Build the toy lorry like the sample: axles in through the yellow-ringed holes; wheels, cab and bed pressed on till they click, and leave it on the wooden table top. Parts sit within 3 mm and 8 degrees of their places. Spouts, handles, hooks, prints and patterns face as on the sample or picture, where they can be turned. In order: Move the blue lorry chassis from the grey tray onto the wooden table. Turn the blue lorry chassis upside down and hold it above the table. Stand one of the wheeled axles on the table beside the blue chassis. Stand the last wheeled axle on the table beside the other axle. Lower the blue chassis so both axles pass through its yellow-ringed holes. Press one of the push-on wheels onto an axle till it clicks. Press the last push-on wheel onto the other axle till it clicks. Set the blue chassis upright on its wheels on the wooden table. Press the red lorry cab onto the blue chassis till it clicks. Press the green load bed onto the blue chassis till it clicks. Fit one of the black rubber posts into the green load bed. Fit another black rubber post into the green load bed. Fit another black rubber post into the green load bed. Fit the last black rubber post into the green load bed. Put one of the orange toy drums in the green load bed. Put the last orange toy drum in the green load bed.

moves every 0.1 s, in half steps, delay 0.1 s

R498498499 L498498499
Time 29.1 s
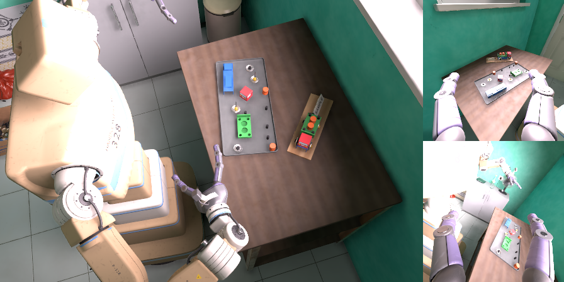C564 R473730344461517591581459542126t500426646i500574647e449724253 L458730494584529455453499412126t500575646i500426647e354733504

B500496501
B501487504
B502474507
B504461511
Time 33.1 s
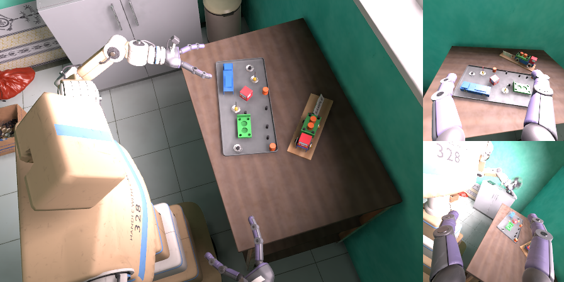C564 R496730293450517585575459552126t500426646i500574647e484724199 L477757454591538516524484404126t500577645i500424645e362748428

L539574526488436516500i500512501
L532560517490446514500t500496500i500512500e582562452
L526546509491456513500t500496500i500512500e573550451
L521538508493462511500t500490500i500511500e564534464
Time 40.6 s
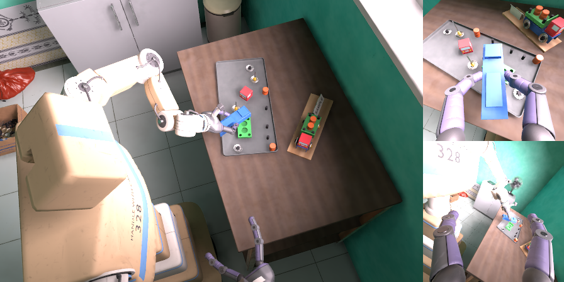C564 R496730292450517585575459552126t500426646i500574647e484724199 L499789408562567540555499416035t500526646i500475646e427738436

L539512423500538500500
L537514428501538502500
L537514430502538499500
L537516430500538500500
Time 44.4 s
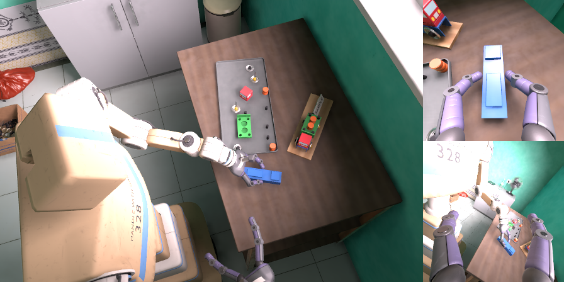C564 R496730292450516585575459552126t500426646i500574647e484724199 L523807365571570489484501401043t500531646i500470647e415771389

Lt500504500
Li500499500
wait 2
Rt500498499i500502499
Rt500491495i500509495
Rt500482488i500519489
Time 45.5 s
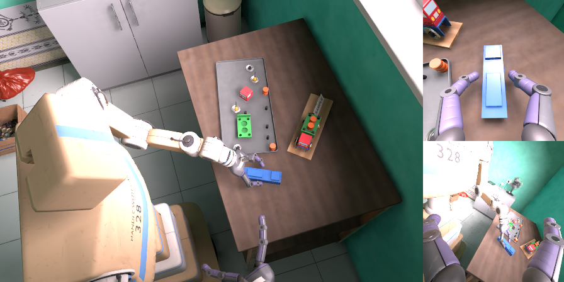C564 R496730292450516585575459552126t500401629i500599631e484724199 L523807365571570489484501401054t500536646i500465647e415771389

Ri500502498
hold
R498506507500498494500t500512510i500487508 L497486503
R503520518500492485500 L495468504
R509538535502484472500t500511509i500487508 L484454517501498498500t500488500i500512500
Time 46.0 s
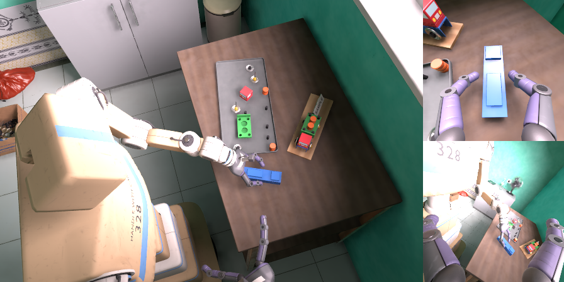C564 R496731293450518585573457553126t500404631i500596633e484724199 L522805365571570489484501401054t500536646i500465647e415771389

R515556550502478460500t500507505i500497502e559476562 L466450540503498495500e470506520
R518570559504474451500t500502501i500498501e562462571 L446460563504498493500t500488500i500512500e446510529
R519572563502472445500t500507504i500489506e559456578 L434478579505498490500t500498500i500504499e425510535
R520574565501470443500t500501500i500498501e554462588 L430494584505496488500t500493498i500511497e416504538
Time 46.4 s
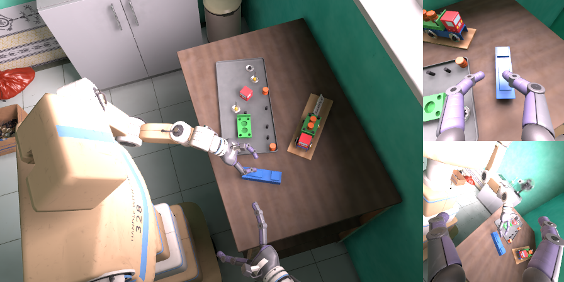C564 R500744303443531576549438561126t500412638i500589637e494720210 L515797374574567491485504401030t500524646i500477647e409772392

R520572565501470443500t500507504i500490505 L429500589505496488500t500498499i500503499
R521568563503470443500t500498499i500503499 L434498591503494491500t500492498i500511497
R521566563503470443500 L441498595503494495500t500499501i500499501
R519562563503472443500 L453496598500492500500t500497500i500505499
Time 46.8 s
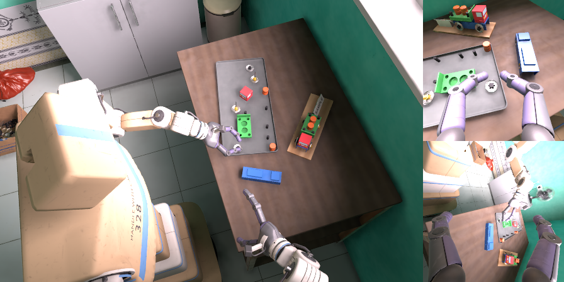C564 R505760315444552565507425566126t500416640i500583641e504713229 L501796392579562496489507401017t500519644i500484645e391772400

R519560563503472443500 L461496604497490505500t500503501i500496502
R519556563503470443500 L470496607496488507500t500501501e494470571
R521554563504470444500 L481494608495486512500e512466574
R519552563504470444500 L489492606494484514500
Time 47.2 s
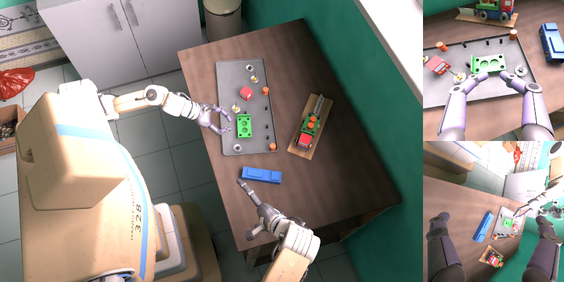C564 R510773328455570555464429561126t500413638i500586639e507710245 L494796414577564500496505400020t500520646i500482646e385767412

R521548563503470443500 L493492600492484515500
R519546561503470443500 L494494583494488514500
R519544561504470444500 L496494556495492510500
R518540559504470444500 L497494530
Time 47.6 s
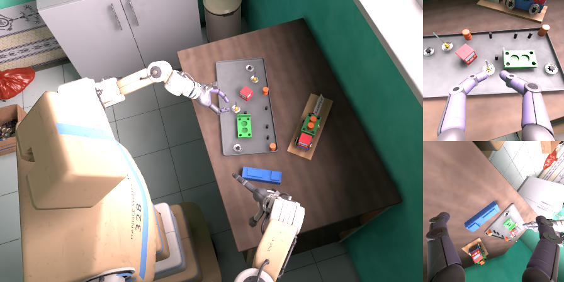C564 R515784341474583549427450547126t500413638i500586639e506709259 L493796433570571504505501400021t500519646i500481646e389760425

R518536559504470444500 L499496511499498502500
R518534557504470446500
R516530554506472450500
R512524545506476456500
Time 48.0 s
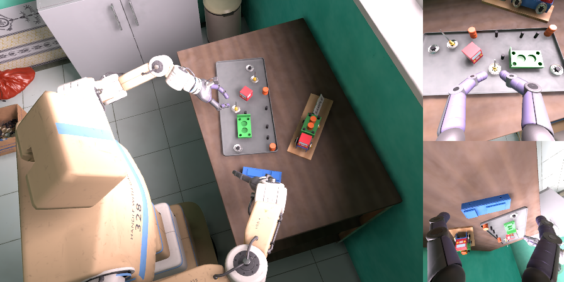C564 R520792353496588547406481527126t500413638i500586639e503709271 L493795436569573504507499400021t500519646i500481646e391758427

R507516531503484470500
R503510516503490482500
R499502504501496491500
hold
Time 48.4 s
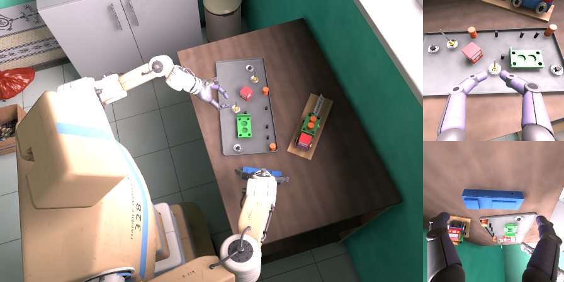C564 R523795360508587549401500516126t500413638i500586639e501711277 L493796436569573504507499400021t500519646i500481646e392759427

hold
L498496499
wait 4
L499496496
R496496495 L498496494
R496494495
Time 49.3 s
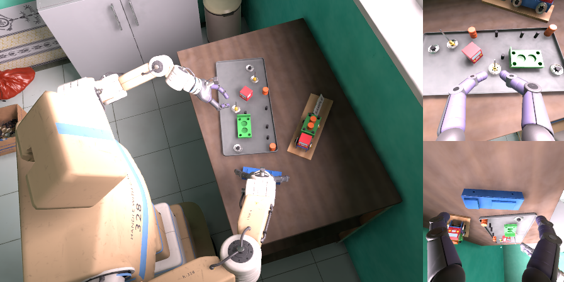C564 R523795360508587549401500516126t500413638i500586639e501711277 L493795436569573504507500400021t500519646i500481646e391758427

hold
L499496496
hold
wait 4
R498516501500502500500
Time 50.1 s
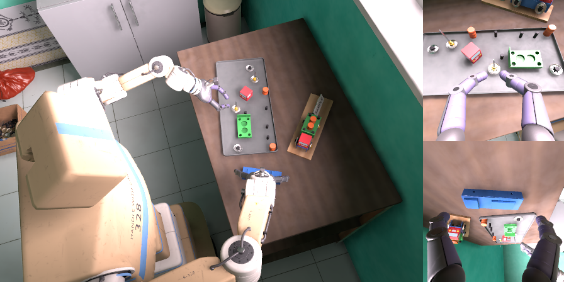C564 R522795359508587549401500516126t500413638i500586639e501711276 L493795435569573504507500400021t500519646i500481646e391759427

R500534506
R502544512
R502542514t500505503i500494504
R502536514
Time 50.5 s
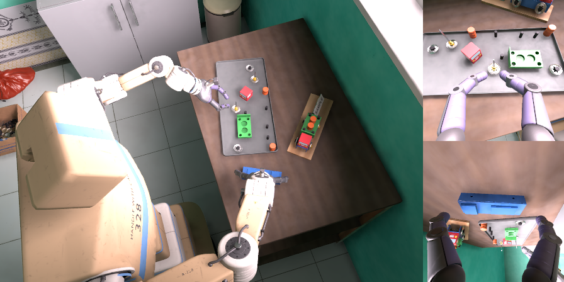C564 R523801361508587549401500517126t500413638i500586639e498715280 L493795435569573504507499400021t500519646i500481646e391759427

R501528510t500505504i500494504
R500516506t500503502i500493503
Rt500503502i500493503
Rt500504502i500494503
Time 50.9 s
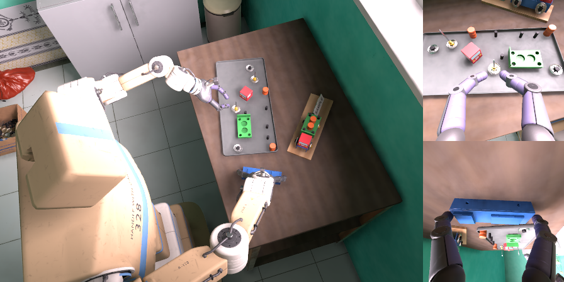C564 R523808364508587549401500516126t500419642i500580644e494721285 L493795435569573504507500400021t500519646i500481646e392759427

Ri500497502
Rt500501500i500499500
Rt500505502i500490503
Rt500511504i500481506
Rt500513505i500479506
Rt500517506i500475506
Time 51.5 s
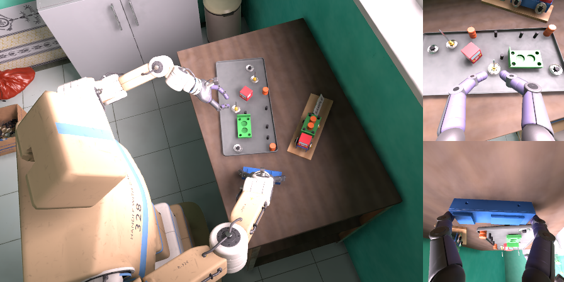C564 R523808364509587549401500517126t500421643i500574646e494721285 L493795435569573504507499400021t500519646i500481646e391759427

Rt500519507i500476506
hold
Rt500518506
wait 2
R496496495
R496492495
R497486497
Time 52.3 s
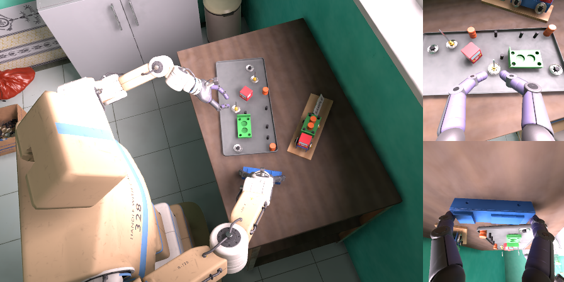C564 R523807364509587549401501517126t500422644i500574646e494720285 L493795435569573504507499400021t500519646i500481646e392759427

R497482497
R497484497
Rt500518506i500476505
hold
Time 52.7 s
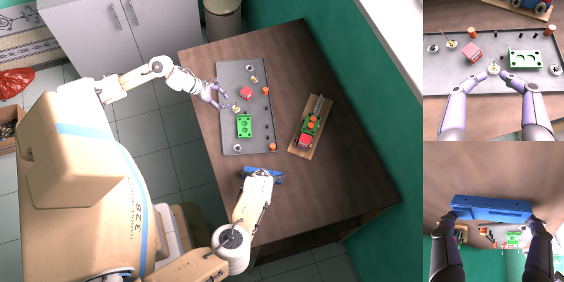C564 R523805364509587549401501517126t500425645i500570648e495719284 L493795435569573504507500400021t500519646i500481646e392759427

hold
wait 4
R497504497
R497510497t500513504i500483504
R497512497t500504502i500494502
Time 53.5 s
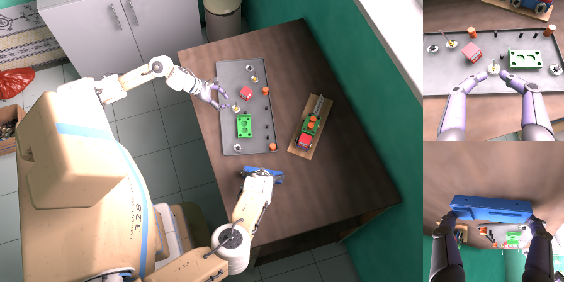C564 R524805364510587549401501517126t500425646i500570648e495719284 L493795435569573504507500400021t500519646i500481646e392759427

R496512495t500499500i500501500
Rt500498499i500504499
R496510493500502506500t500497498i500506498
R496508493t500492494i500513493
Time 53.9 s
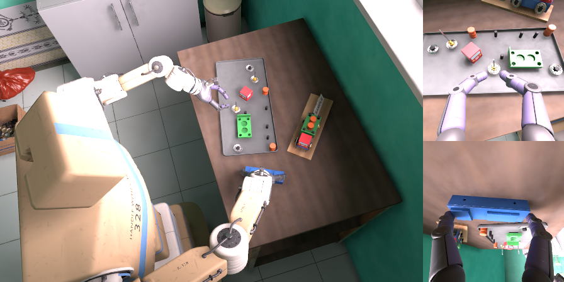C564 R524806364511587549401503517126t500419643i500572647e494720285 L493795435569573504507499400021t500519646i500481646e392759427

R496504493t500493495
R495488489t500495496i500509495
R494470487t500499498
R495454485t500502500
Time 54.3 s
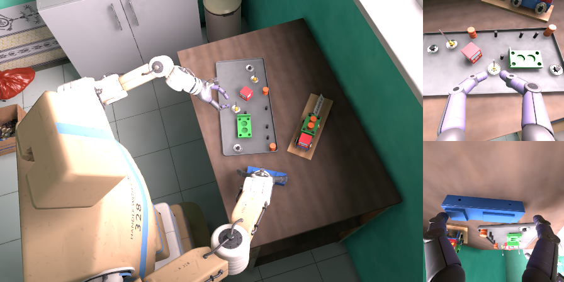C564 R523805363510587549402501518126t500411637i500583641e495720284 L493795435569573504507499400021t500519646i500481646e392759427

R495450485t500504502e519462481
R496458489t500503503
R495470491
Rt500501501
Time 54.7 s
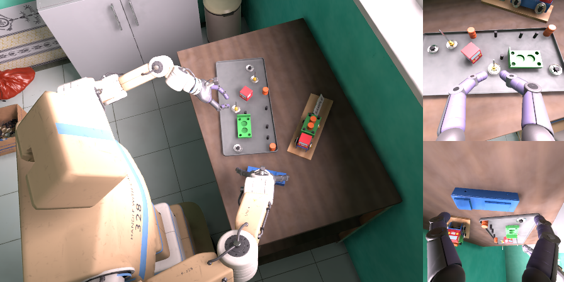C564 R523797361509587549402500518126t500414639i500584641e499713280 L493795435569573504507499400021t500519646i500481646e391759427

R499492496
hold
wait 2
Rt500501501i500499500
Rt500505504i500496503
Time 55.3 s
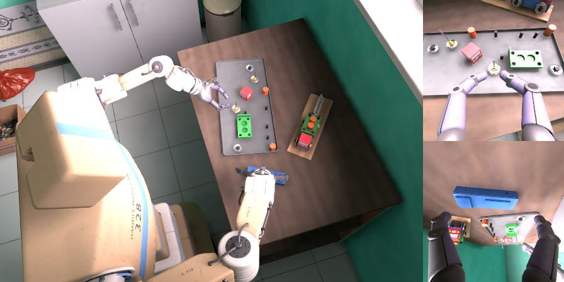C564 R523796361509587549402500518126t500415640i500584641e500712279 L493795435569573504507499400021t500519646i500481646e391759427

Rt500508505i500492504
Rt500509505i500491505
hold
hold
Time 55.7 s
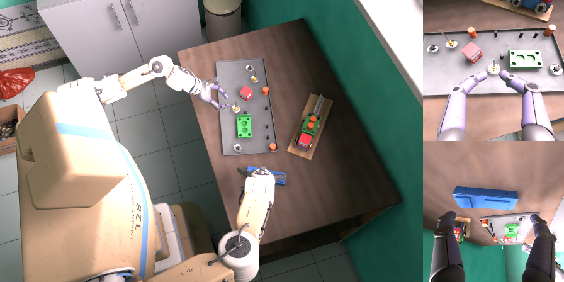C564 R523796361509587549402500518126t500424645i500576645e500712279 L493795435569573504507499400021t500519646i500481646e391759427

hold
hold
R497480497
R497460497t500505500i500493500
R499434496t500512500i500487500
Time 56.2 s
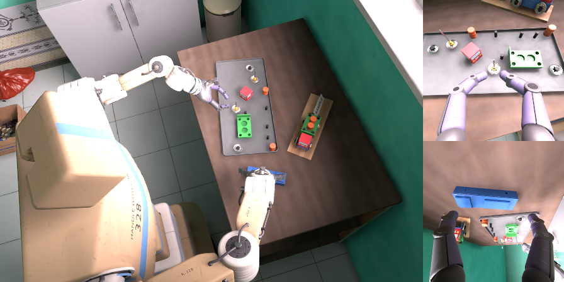C564 R523795361509587549402500517126t500426646i500574646e500711279 L493795435569573504507499400021t500519646i500481646e391759427

R499416496t500512500i500488500
R499412496t500510500i500488500
R499416496t500507500i500488500
R499436498t500505500i500488500
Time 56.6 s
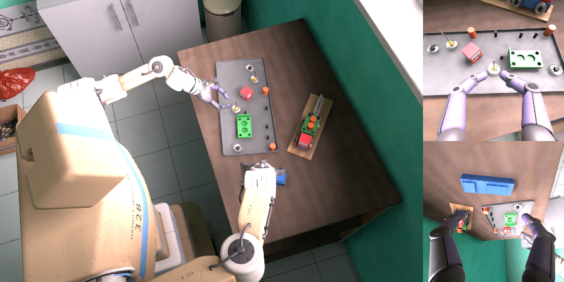C564 R523780361509587549402500518105t500438646i500560647e502702276 L493795435569573504507499400021t500519646i500481646e391759427

R498456499t500505500i500488500
R498478499t500506500i500488495
R497490497t500508500i500488491
Rt500508500i500486485
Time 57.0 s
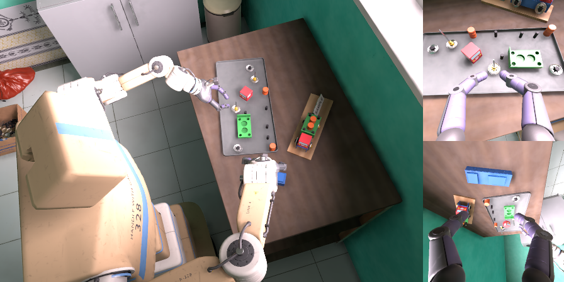C564 R523771361509587549402500518084t500445646i500545646e502696275 L493795435569573504507499400021t500519646i500481646e391759427

Rt500509498i500495493
Rt500508495i500496493
Rt500508492
Rt500509489
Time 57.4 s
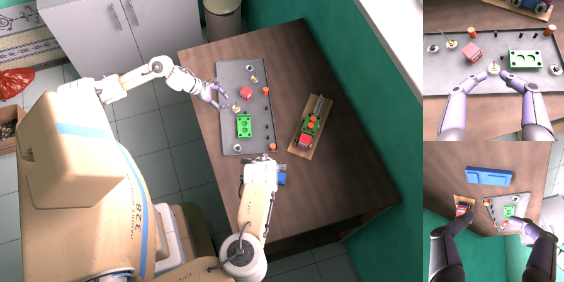C564 R523771361509587549402500518061t500456644i500534634e502696275 L493795435569573504507499400021t500519646i500481646e391759427

Rt500505493i500499498
Rt500503495
Rt500502497
Rt500503496 B502505508
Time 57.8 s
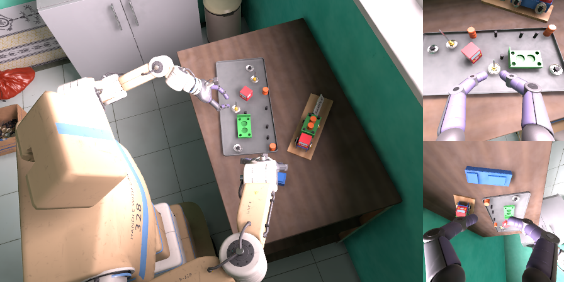C564 R523771361509587549402500518051t500464635i500532631e502696275 L493795435569573504507499400021t500519646i500481646e391759427

Rt500502500i500498500 B506514523
Rt500502502i500494499 B510521535
Rt500500499i500501500 B510522536
Ri500502500 B507515524
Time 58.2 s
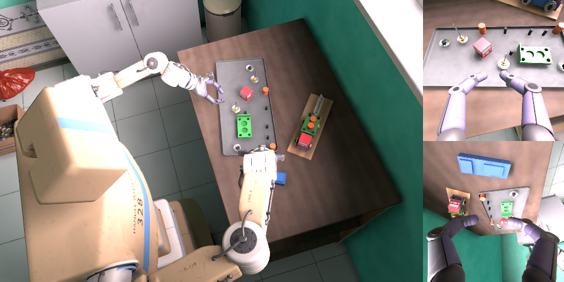C564 R521770372506587549401500512047t500467633i500530630e504696286 L487795444568573508512500401021t500519646i500481646e386759431

Rt500500498
Rt500500498
hold
hold
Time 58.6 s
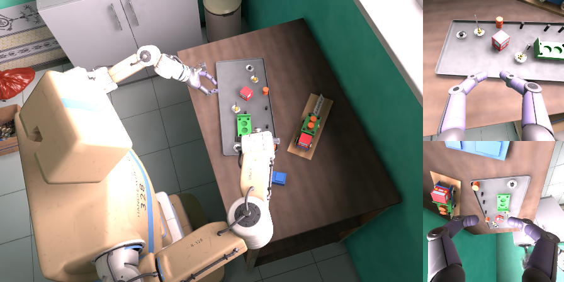C564 R519770381504587549400500508048t500467631i500532630e507696293 L482795452568573511516500401021t500519646i500481646e382759434

hold
hold
hold
hold
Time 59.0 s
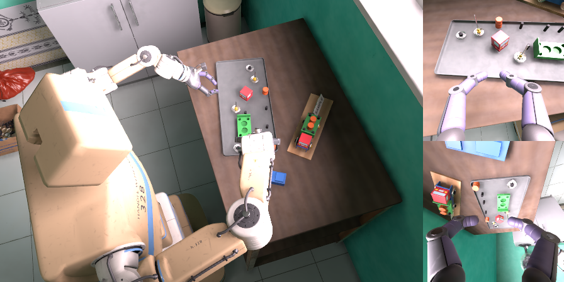C564 R519771381504587549400500508048t500467630i500532630e506696294 L482796452568573511516499401021t500519646i500481646e382759434

hold
hold
R508510485501502502500
R520524471501504504500
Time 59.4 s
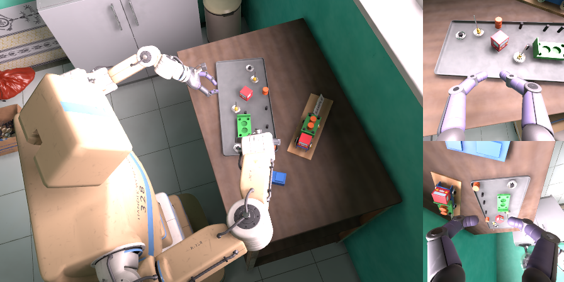C564 R519771381504587549400500508048t500467630i500532630e506696294 L482795452568573511516500401021t500519646i500481646e382759434

R537542451504508507500
R546554440505510509500
R554564431504512511500
R556566429504512511500
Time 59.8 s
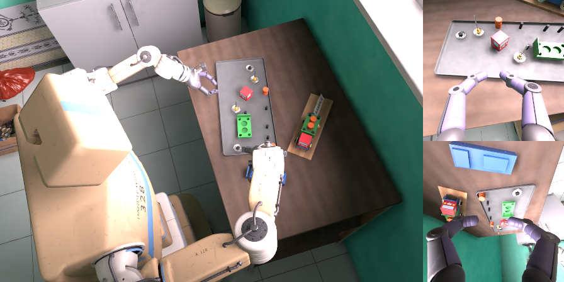C564 R527780371502586551401494514048t500467630i500532630e511704283 L482795452568573511516500401021t500519646i500481646e382759434

R553562434505510509500
R548558437505510509500
R535544452504508507500
R524528468502506506500
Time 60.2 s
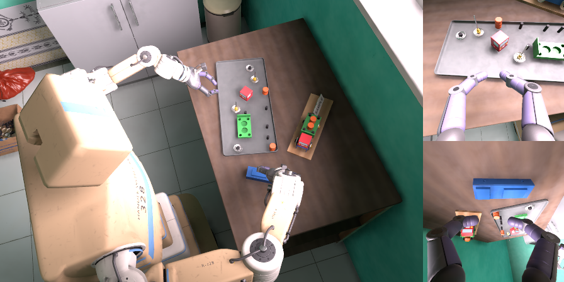C564 R537792360500585553403487520048t500467630i500532630e512711277 L482795452568573511516499401021t500519646i500481646e382759434

R512510484
hold
hold
hold
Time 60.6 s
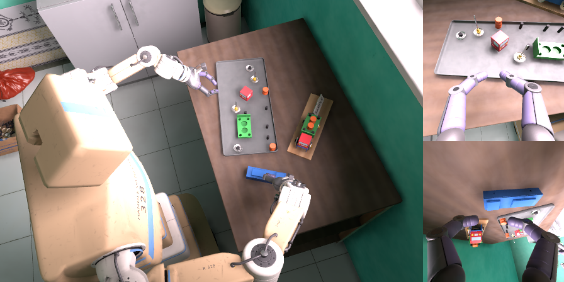C564 R540796356499584554404485522048t500467630i500532630e512714275 L482795452568573511516499401021t500519646i500481646e382759434

hold
hold
hold
hold
hold
R498498499
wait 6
R497512503
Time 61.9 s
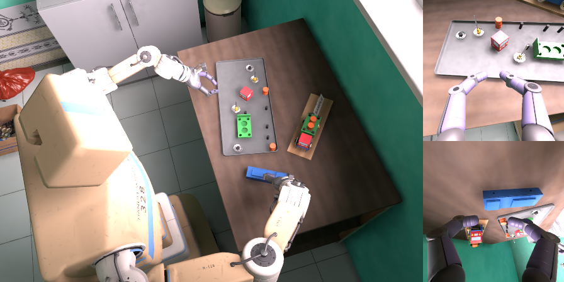C564 R540796356499584554404485522048t500467630i500532630e512714275 L482795452568573511516499401021t500519646i500481646e382759434

R497528511
R497538518
R499538517t500505500i500495500
R498536515
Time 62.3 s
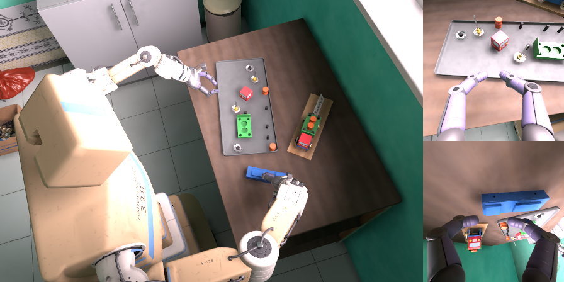C564 R540802359499584554404485522048t500467630i500532630e510717280 L482795452568573511516499401021t500519646i500481646e382759434

R497530511
R498518507t500506500i500495500
R498504501501502498500i500495500
R497498497
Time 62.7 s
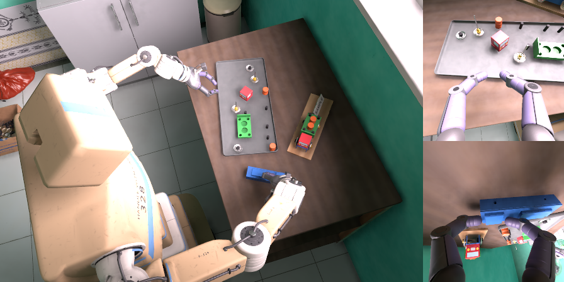C564 R540808362499584554404485522035t500474630i500526630e506722286 L482795452568573511516500401021t500519646i500481646e382759434

Rt500502500i500495500
Rt500499499i500497499
Rt500503498i500491496
Rt500507496i500486493
Rt500510496i500485493
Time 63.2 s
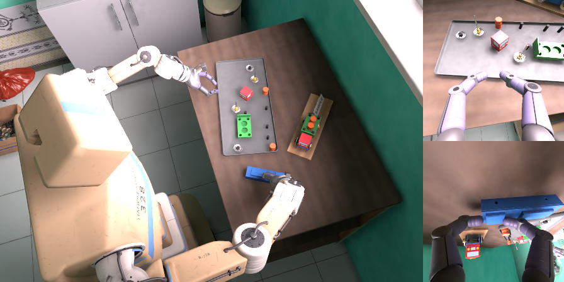C564 R540808362500584554404485523032t500475629i500523630e507722285 L482795452568573511516499401021t500519646i500481646e382759434

Ri500486494
Rt500506498i500491497
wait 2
R499494496
R499490496
R497484497
R497480497
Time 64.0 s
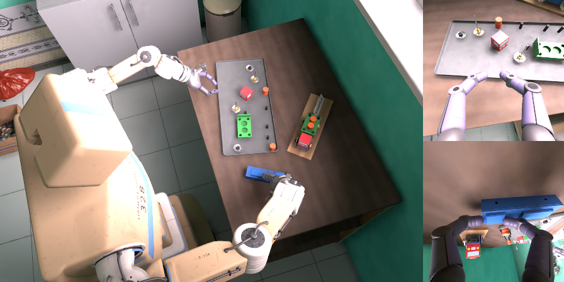C564 R540807362500584554404485523031t500475630i500523631e507722285 L482795452568573511516499401021t500519646i500481646e382759434

R499480496
R499482496
R497488497t500506498i500489495
Rt500507497i500487493
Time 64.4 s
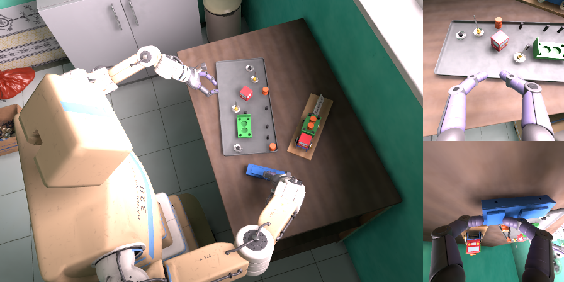C564 R540804362500584554404486523031t500476629i500523631e508720284 L482795452568573511516499401021t500519646i500481646e382759434

Rt500508497i500485492
Rt500510496i500483491
Rt500511496i500481490
Rt500511495i500481489
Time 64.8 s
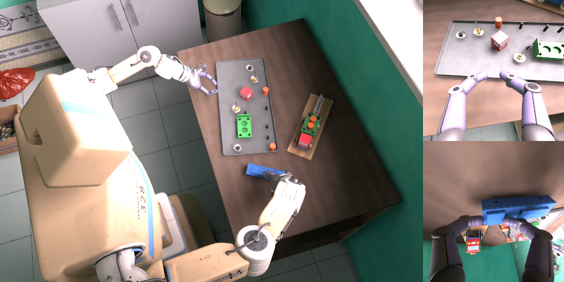C564 R540804362500584554404486523031t500476630i500523631e508720284 L482795452568573511516499401021t500519646i500481646e382759434

hold
hold
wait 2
R497476497501502502500
R494458495502506506500
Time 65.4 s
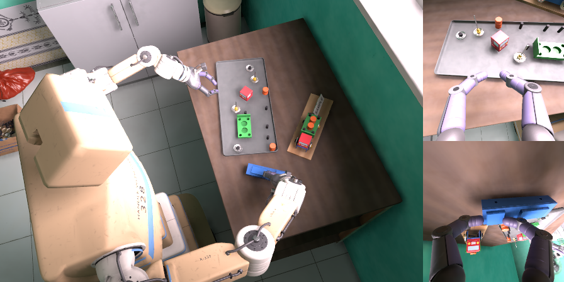C564 R540804362500584554404485523031t500476630i500523631e508719283 L482795452568573511516499401021t500519646i500481646e382759434

R486450490507524515500
R478458482510544526500e516494436
R473464479514556533500e513508427
R471472480517558535500e506520431
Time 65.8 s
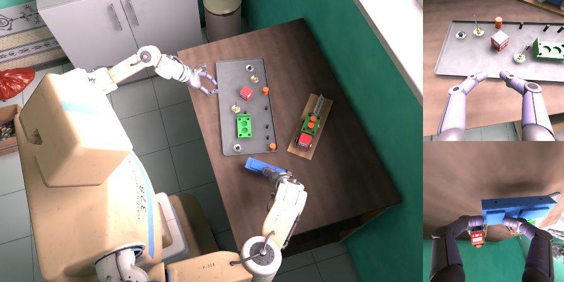C564 R538796360502582557411476538031t500476630i500523631e511717275 L482795452568573511516499401021t500519646i500481646e382759434

R471480480518560538500
R471482480519560540500
R471484480519558542500
R470486478520558544500
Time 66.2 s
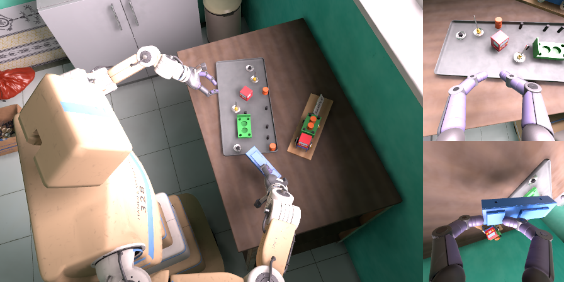C564 R533792357507576565442450565031t500476630i500523631e512722261 L482795452568573511516499401021t500519646i500481646e381758434

R471488480522556544500
R471490480524554543500
R471492480524552545500
R471494480524552545500e476532455
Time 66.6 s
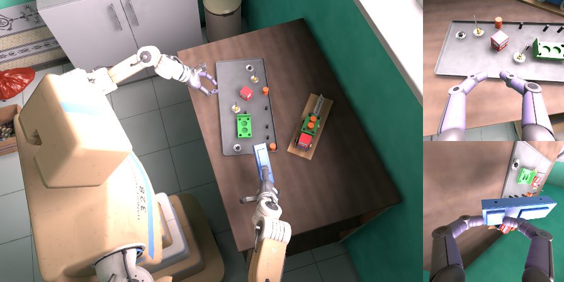C564 R527789353512569571489430570031t500476630i500523631e508730249 L482795452568573511516499401021t500519646i500481646e382758434

R471496480525550547500
R471500480525548549500
R471504482527546548500
R471506482527546548500
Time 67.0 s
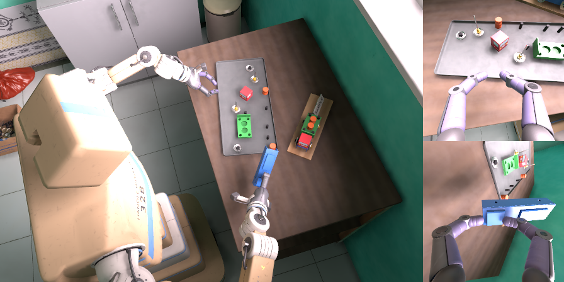C564 R521789349518561577537423552031t500476630i500523631e502737240 L482795452568573511516499401021t500519646i500481646e382758434

R471508480530544549500
R471508482530542549500
R473512481530540549500
R471514482530540551500
